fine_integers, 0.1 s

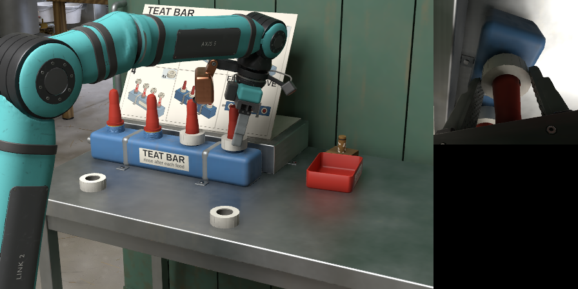R 720 -73 103, -14 20 -97, -80 -59 0, 55. Camera -518 -839 583, 79 52 -32, 55 -84 -1
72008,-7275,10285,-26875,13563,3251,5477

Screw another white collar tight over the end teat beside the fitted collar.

71796,-7364,10296,-21047,20774,2542,4401
